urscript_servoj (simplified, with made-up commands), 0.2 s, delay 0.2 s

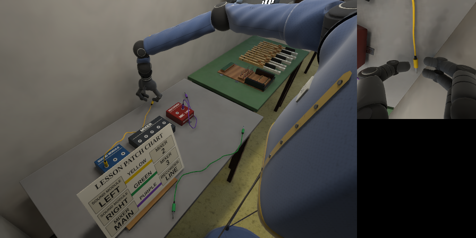R joints 74 45 -99 73 -70 -14 111, 834 -493 833, 2 -17 -99, 99 12 0, 27, tips 0 -25 159, 15 24 160, -15 24 160. Torso joints 881. Base. Camera 272 409 1665, 27 -67 -69, -91 -40 4
servoj([1.2897, 0.7872, -1.7344, 1.2658, -1.2259, -0.2493, 1.9365])
rq_move(209)
set_thumb([0.000, -0.025, 0.159])
set_index([0.015, 0.024, 0.160])
set_middle([-0.015, 0.024, 0.160])
set_torso([0.881])
set_base([0.000, 0.000, 0.0000])

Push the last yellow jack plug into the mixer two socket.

servoj([1.2830, 0.7911, -1.7417, 1.2597, -1.1993, -0.2500, 1.8817])
set_index([0.015, 0.025, 0.160])
set_base([0.000, 0.000, 0.0001])
